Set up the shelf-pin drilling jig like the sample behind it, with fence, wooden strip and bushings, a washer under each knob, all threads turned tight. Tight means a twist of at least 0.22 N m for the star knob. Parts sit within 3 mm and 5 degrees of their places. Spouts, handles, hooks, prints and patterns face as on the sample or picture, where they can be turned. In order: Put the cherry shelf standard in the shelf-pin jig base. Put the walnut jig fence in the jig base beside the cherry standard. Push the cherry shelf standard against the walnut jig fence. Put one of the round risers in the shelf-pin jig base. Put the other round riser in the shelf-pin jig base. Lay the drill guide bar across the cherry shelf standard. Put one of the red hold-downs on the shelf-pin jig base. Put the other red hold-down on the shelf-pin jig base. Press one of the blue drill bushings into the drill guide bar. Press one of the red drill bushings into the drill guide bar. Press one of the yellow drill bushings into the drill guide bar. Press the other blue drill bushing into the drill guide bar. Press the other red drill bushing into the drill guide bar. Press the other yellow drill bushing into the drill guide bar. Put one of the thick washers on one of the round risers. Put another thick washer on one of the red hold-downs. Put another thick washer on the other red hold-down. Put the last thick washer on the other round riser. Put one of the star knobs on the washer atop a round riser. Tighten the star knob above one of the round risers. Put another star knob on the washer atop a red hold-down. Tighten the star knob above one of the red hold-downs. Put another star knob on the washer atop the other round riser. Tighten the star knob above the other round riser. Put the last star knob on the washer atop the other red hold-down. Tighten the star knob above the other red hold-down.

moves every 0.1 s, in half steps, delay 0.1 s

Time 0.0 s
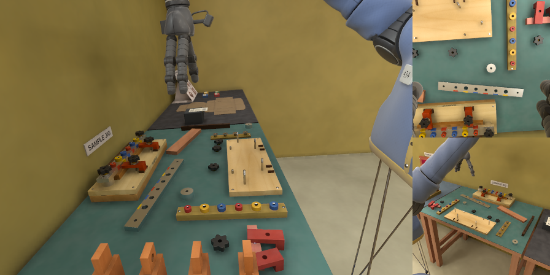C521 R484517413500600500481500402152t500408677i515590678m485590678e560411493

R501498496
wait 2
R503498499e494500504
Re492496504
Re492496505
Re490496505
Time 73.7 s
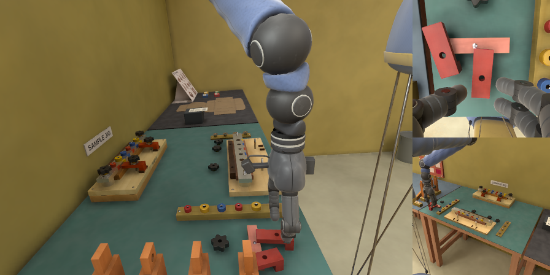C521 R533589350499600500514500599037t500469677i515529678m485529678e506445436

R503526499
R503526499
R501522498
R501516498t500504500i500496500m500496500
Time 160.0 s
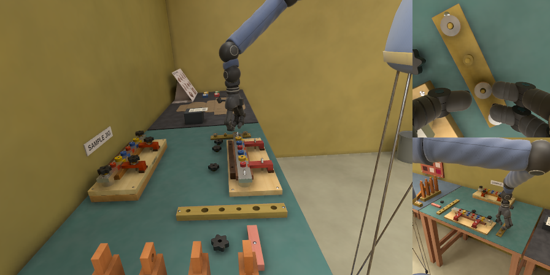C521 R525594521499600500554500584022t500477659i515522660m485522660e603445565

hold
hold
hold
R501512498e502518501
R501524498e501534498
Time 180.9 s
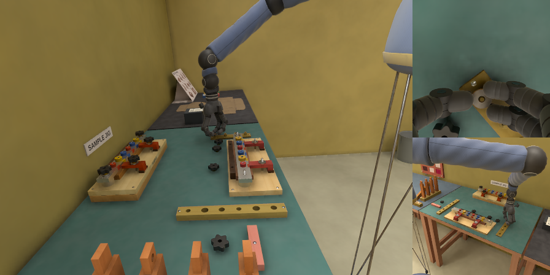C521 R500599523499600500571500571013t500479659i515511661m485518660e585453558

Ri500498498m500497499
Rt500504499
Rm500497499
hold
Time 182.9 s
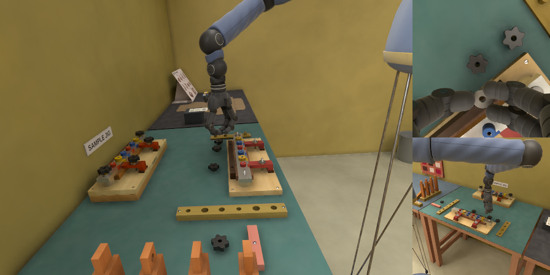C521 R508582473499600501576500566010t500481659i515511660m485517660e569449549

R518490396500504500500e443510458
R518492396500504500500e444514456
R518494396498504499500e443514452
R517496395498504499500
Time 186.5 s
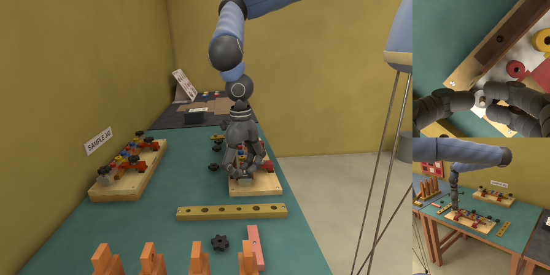C521 R519591408500600499581500559010t500481659i515511661m485517660e531466508

R501498498
Rm500496498
Ri500496499
R503498497t500506497
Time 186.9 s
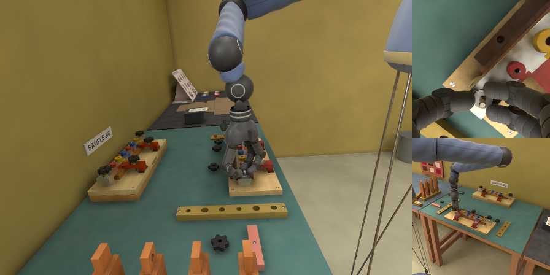C521 R519591408500600499581500559010t500481659i515511660m485517660e531466508

hold
hold
Rt500505497i500497499
R501496496t500502499i500499500m500498499
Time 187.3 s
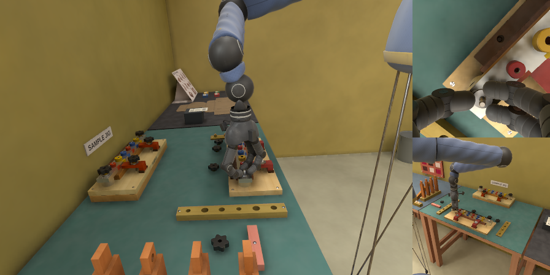C521 R519591408500600499581500559010t500481659i515511661m485517660e531466508

Rt500499500i500501500m500501500
Rt500498500i500502500m500502500
Rt500496500i500504500m500504500
Rt500495500i500505500m500505500
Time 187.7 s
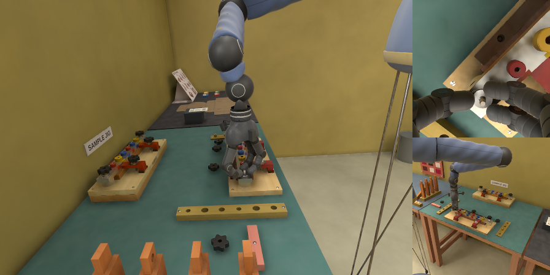C521 R519591408500600499581500559012t500480659i515512661m485518660e531466507

Ri500509500
Rt500499500m500502500
R503498499
R503488499
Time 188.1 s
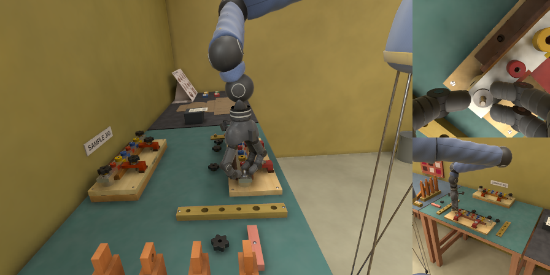C521 R519591408500600499581500559023t500476659i515520661m485522661e531466507

R501470498i500501499
R501456498e497464508
R501454498e488440498
R503466497e489448496
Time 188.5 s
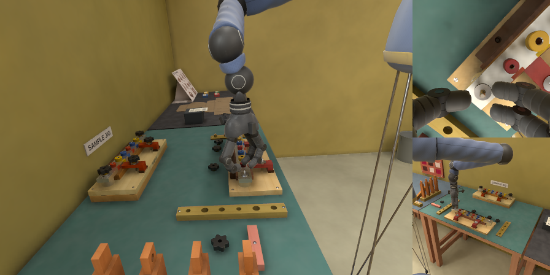C521 R519585408500600499581501559023t500477659i515522660m485522661e531462508

Re496474501
hold
hold
hold
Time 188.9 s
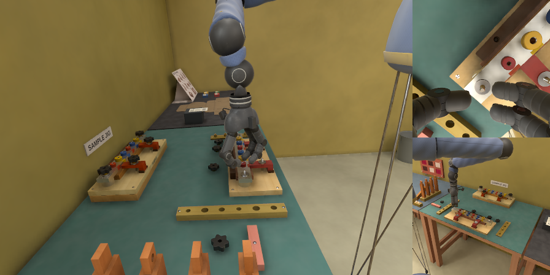C521 R519582408500600499581501559023t500477659i515522660m485522661e529454507

Rt500498503i500502503m500502503
Rt500484513i500517513m500517513
Rt500461520i500542520m500542520
Rt500444516i500556516m500556515
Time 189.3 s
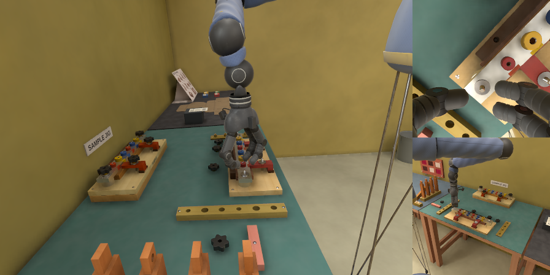C521 R519582408500600499581501559055t500461672i515538673m485538674e529455507

Rt500450505i500551505m500551504
Rt500468498m500530498
Rt500485496i500514497m500514497
R501496498t500494498
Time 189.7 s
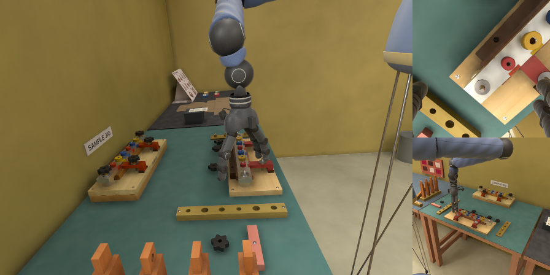C521 R519582408500600499581501559152t500412678i515587679m485587679e529455507

hold
Rt500508500i500492500m500492500
R502496494t500513500i500488500m500488500
R501494492t500512500i500489500m500488500
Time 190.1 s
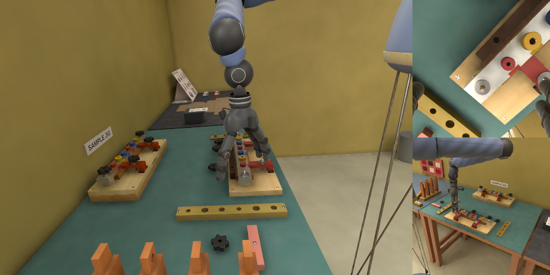C521 R519581407500600499581501559144t500416677i515582679m485582679e529454507

R498492489502502501500t500509499i500490499m500489499
R497492486t500506500i500489500m500489500
R495494483500502500500t500506500i500489500m500489500
R494496481500504500500t500506500i500488500m500488500
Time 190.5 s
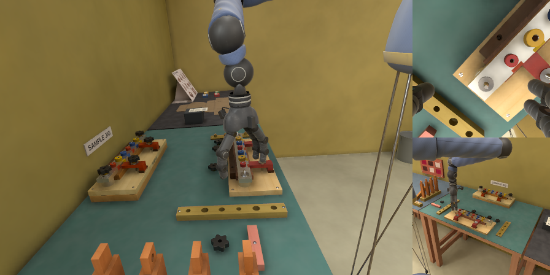C521 R518580405500600500581500558120t500426677i515569678m485569678e527454504

R494496476500504500500t500507500i500489500m500488500
R492496474500504500500t500507500i500489500m500488500
R491496473500506500500t500508500i500488500m500488500
R489496471500506500500t500508500i500488500m500488500
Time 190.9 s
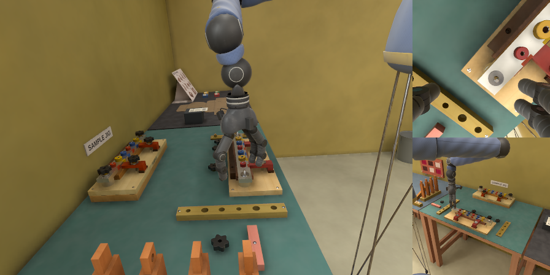C521 R517580401500600500583500555101t500433677i515558678m485556678e525454501

R490498469500504500500t500509500i500488500m500488500
R490498469501506503500t500509500i500488500m500488500
R490498469501506503500t500510500i500488500m500488500
R491498467500506500500t500509500i500488500m500488500
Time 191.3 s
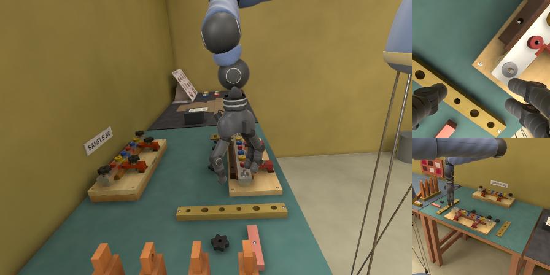C521 R514580395499600500586501552077t500444677i515544678m485542678e522455495

R490498469500506500500t500511500i500488500m500489500
R490500469t500512500i500494500m500495500e488500474
R490500469500504500500t500512500i500494500m500495500
R490500469500506500500t500512500e487490472
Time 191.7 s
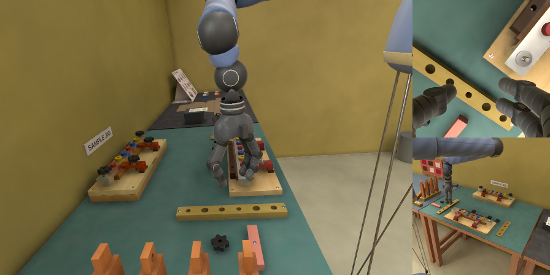C521 R512580388500600500587500549052t500457677i515532678m485531678e519456489

R490500469500506500500t500501500i500498500m500499500e482474462
R490498469500506500500t500503499i500496499m500496499e483472464
R490500469499506502500t500504500i500499500m500499500e488492468
R489500471499506502500t500504500i500498500m500499500
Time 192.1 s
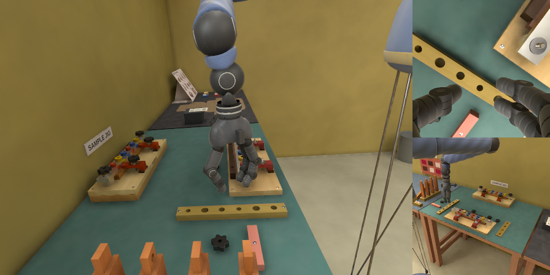C521 R509581382500600500590500545043t500463677i515528678m485528678e515452481

R492502469500506500500t500505499i500497499m500497499
R490500469500506500500t500503500i500501500m500501500
R490502469
R490502469502504501500
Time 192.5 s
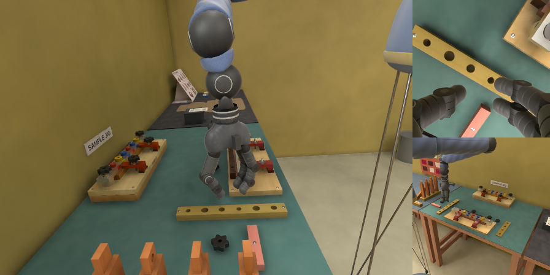C521 R506581375500600500591500541036t500469676i515527678m485527677e513453475

R490502469502506501500
R490502469499506502500
R489504471499506502500
R489504471500506500500
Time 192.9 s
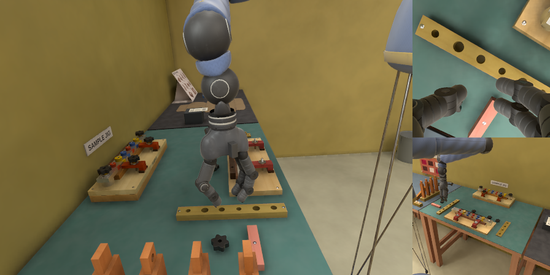C521 R504582369499600500593501537037t500469677i515529678m485529678e512454468

R492504469500506500500
R490504469
R490506469500504500500
R490506469500506500500
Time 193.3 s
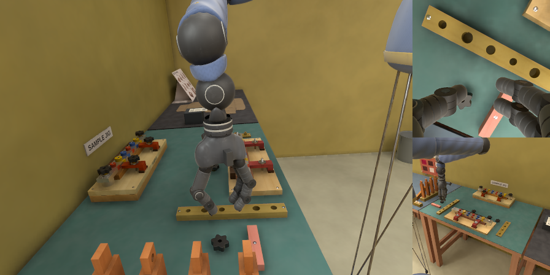C521 R501584362500600500594500533037t500469677i515529678m485529678e510457461

R489506471499506502500
R491506471499506502500
R491508471e496506471
R492508474502504501500
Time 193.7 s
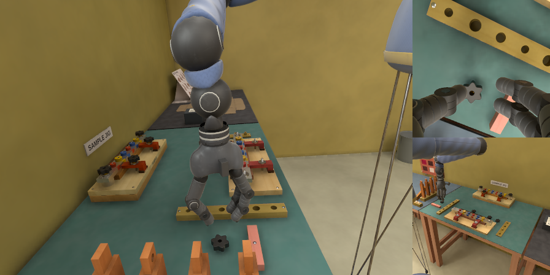C521 R499586357500600500596500529037t500469677i515529678m485529678e510459457

R493510478502504501500
R496510482500504500500
R497510486
R498510489499502502500
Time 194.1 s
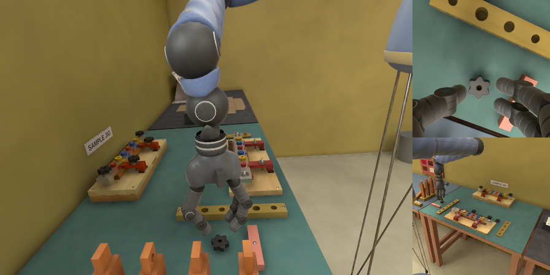C521 R497588353500600501596500527037t500469677i515529678m485529678e509460451

R501508492
R500506494
R499506496
hold
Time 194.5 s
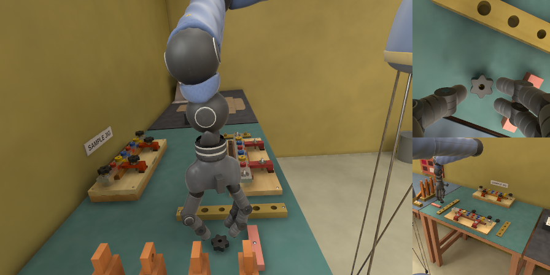C521 R497591351499600500597501526037t500469677i515529678m485529678e509462449

hold
hold
hold
R503508499
R503520497500502500500
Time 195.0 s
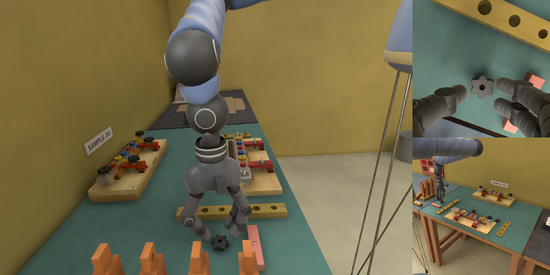C521 R497591351499600500597501526037t500469677i515529678m485529678e509462449

R503528497
R503528497
R503522497
R501514496t500504500i500496500m500496500
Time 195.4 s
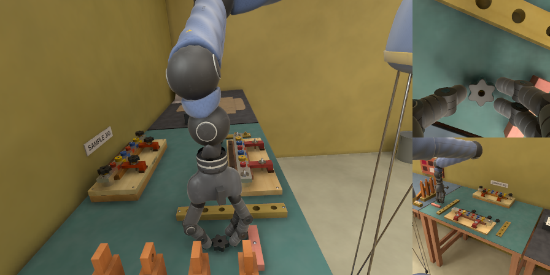C521 R497597351499600500597501525037t500469677i515529678m485529678e510466449

R501506498500500500500t500505500i500495500
R503502499t500505500m500496500
Rt500501500i500499500m500495500
R501500498t500504498i500498499m500498499
Rt500510497i500493498m500494498
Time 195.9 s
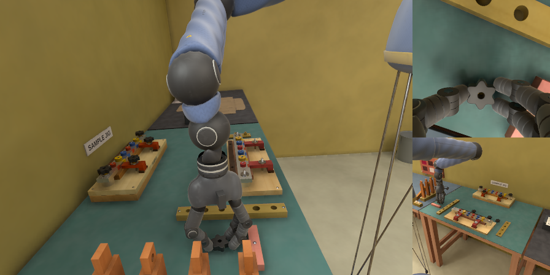C521 R497599351499600500597501525031t500472677i515526678m485525678e510468448

Rt500516495i500489497m500490497
R503496499t500516495i500488497m500489497
R503486499m500488497
R505472504i500487496m500488496
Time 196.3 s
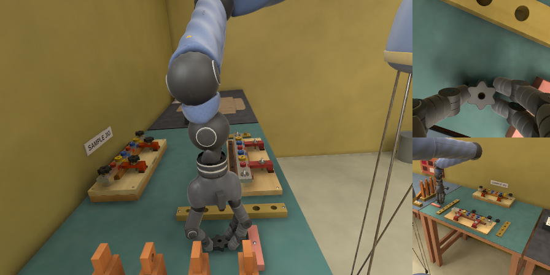C521 R497599351499600500597501525028t500475676i515525678m485525678e510468448

R511454521500502500500
R519444541
R528448563
R534454576501502498500e511464581
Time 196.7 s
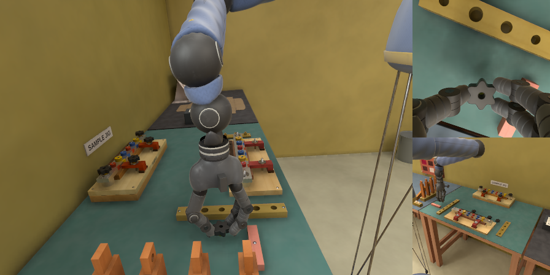C521 R499590356499600500597501524027t500475676i515525678m485525678e510462455

R536460583e516468585
R538468584501502498500e521474584
R540474585
R539476586501502498500
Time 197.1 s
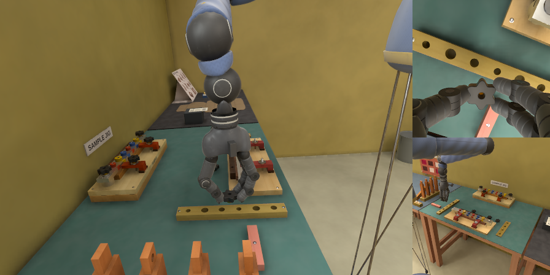C521 R507582374499600500597501523027t500475676i515525678m485525678e513455473

R538480588
R540484589503502499500
R540492585503502499500e538488582
R536498577501502498500e539490574
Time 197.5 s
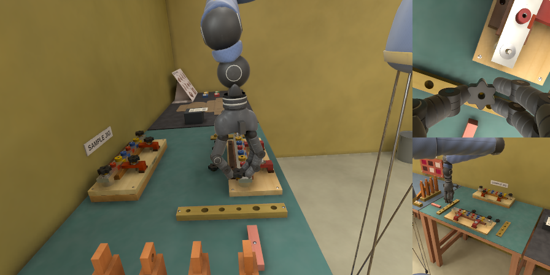C521 R515578394499600500598501522027t500475676i515525678m485525678e521452493

R527506554
R516512533
R506508513
R502502501
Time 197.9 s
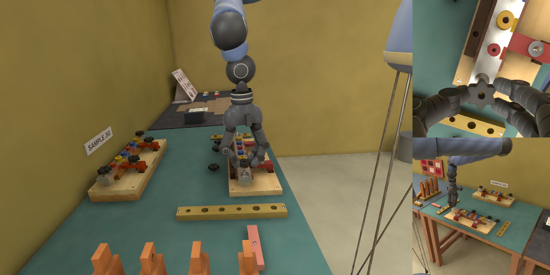C521 R520580407500600500598500521027t500475676i515525678m485525678e527451505

hold
hold
hold
R500500500502502501500
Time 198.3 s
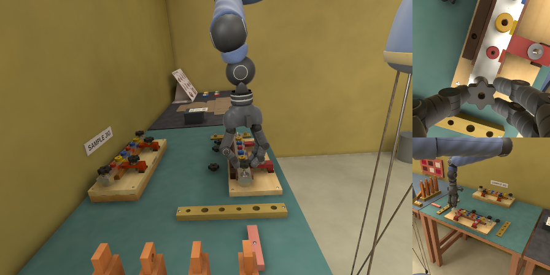C521 R520580407500600500598500521027t500475676i515525678m485525678e527451505

R500504500503502499500
R499506497503500497500
R499508497
R501508496
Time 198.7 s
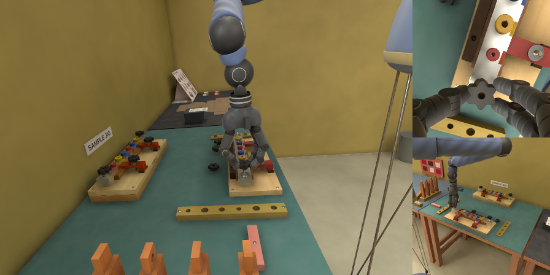C521 R520582408502600502598498520027t500475676i515525678m485525678e527452504

R503508497
R503508499
R501508498
R501504498
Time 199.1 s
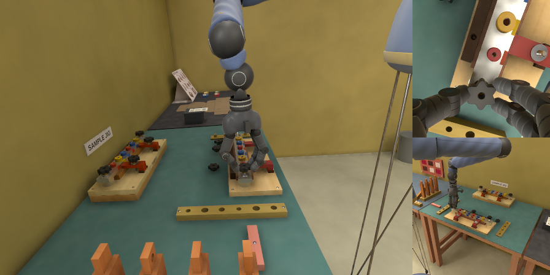C521 R520584407501600502598498521027t500475676i515525678m485524678e527454503

hold
hold
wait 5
R503498499502540501500t500516494i500486495m500487496
R503498499502582501500t500518494i500485495m500486496
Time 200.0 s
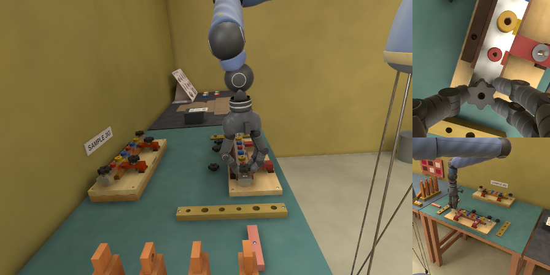C521 R520584407501600502598498521027t500475676i515525678m485524678e527454503

R503498499502596501500t500518493m500486495
R503498499503598503500t500517494m500486496e509518512
R503498499503572503500t500508497i500493498m500493498
R503498499502534501500t500499500i500501500m500501500
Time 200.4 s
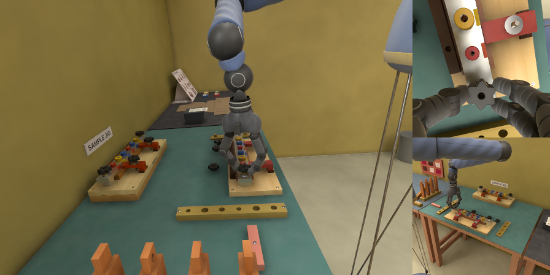C521 R520584407501600502590499456027t500475676i515524678m485524678e528459505

Rt500498500i500502500m500502500
Rt500498500i500503500m500503500
Rt500497500i500504500m500504500
Rt500495500i500504500m500504500
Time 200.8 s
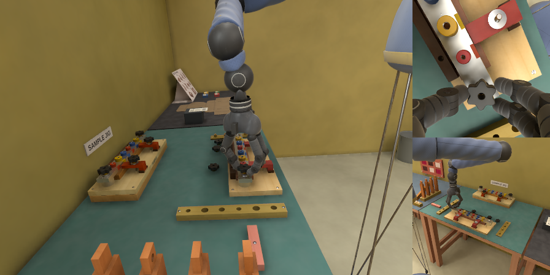C521 R520584408502600502582500443033t500472676i515527678m485527678e528459505

Rm500504500
Ri500502500m500502500
R506496496499500502500e502496505
R515494493497498503500e503486510
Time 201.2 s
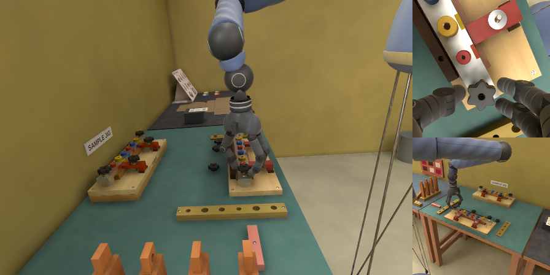C521 R520584408501600502582500443041t500467676i515531678m485531678e528459505

R525494501497498503500e503472514
R531494513497496501500e508472518
R538496514500494500500t500503500e510488519
R545498504500494500500e508500513
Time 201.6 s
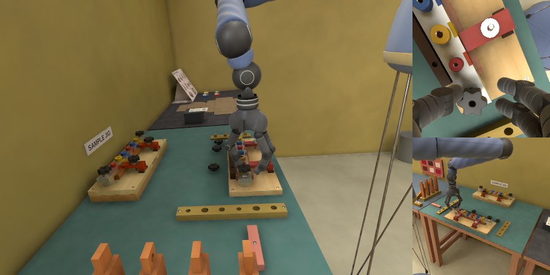C521 R525583409500600500584500446044t500465677i515531678m485531678e529454507

R543498486500494500500t500504499e498508493
R538498467500492500500t500504499
R521498452500492500500t500504499
R503498446501492498500t500504499
